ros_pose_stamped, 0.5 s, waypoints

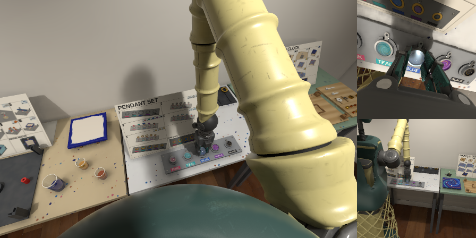R 496 -257 868, -1 -1 -100, 2 -100 1, 34. Base. Head -16 51. Camera 123 -22 1639, 60 -17 -78, -28 -96 0
pose: {position: {x: 0.4963, y: -0.2571, z: 0.8679}, orientation: {x: 1.000, y: 0.009, z: -0.006, w: 0.005}}
gripper: {position: 0.0335}
base: {forward: 0.0000, left: 0.0000, turn_left: 0.000}
head: {pan: -0.282, tilt: 0.892}

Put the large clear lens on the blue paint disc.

pose: {position: {x: 0.4963, y: -0.2576, z: 0.8632}, orientation: {x: 1.000, y: 0.009, z: -0.005, w: 0.005}}
gripper: {position: 0.0278}
base: {forward: -0.0001, left: 0.0000, turn_left: 0.000}
